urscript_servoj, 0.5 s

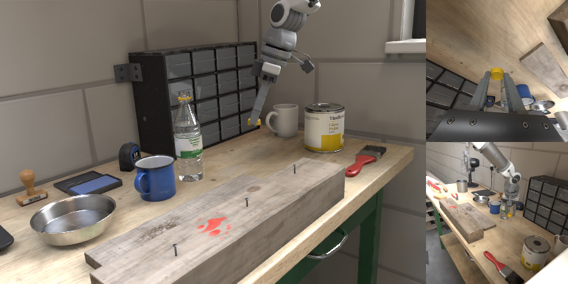R joints -9 49 28 87 -8 36 -49, 527 339 133, 6 34 -94, -99 15 -1, 31. Torso joints 420. Camera -346 443 341, 96 0 -29, -2 -100 -7
servoj([-0.1611, 0.8513, 0.4876, 1.5135, -0.1343, 0.6292, -0.8629])
rq_move(158)
set_torso([0.420])

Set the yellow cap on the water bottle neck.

servoj([-0.2695, 0.8743, 0.5974, 1.1814, -0.1641, 1.0152, -1.0135])
rq_move(255)
